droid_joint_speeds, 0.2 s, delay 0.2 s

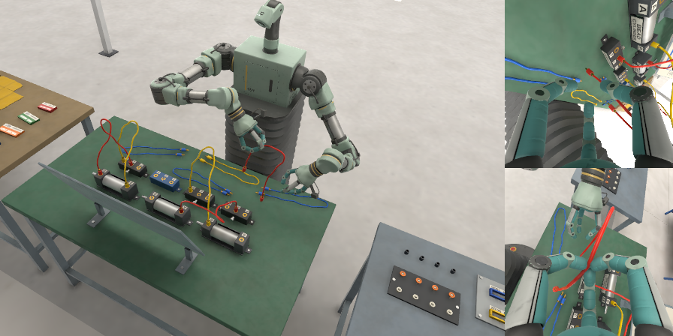R joints 88 16 -79 115 -118 67 -91, 407 152 318, 7 70 -71, 99 -10 0, 6, tips 0 -11 132, 8 6 132, -9 7 131. L joints 12 41 9 120 127 -128 -114, 401 279 151, 20 -58 -79, 95 -8 31, 40, tips 0 28 147, 24 -14 147, -24 -14 146. Torso joints 436. Base. Camera 1346 515 1234, -65 -27 -71, -44 90 6

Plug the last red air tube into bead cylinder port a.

[-0.09, 0.00, -0.06, 0.00, -0.09, -0.05, 0.01, 1.00, 0.000, 0.000, 0.000, 0.000, 0.000, 0.000, 0.000, 0.000, 0.000, -0.02, 0.00, 0.00, 0.00, -0.02, 0.02, -0.03, 0.72, 0.000, 0.000, 0.000, 0.000, 0.000, 0.000, 0.000, 0.000, 0.000, 0.000, 0.000, 0.000, 0.00]
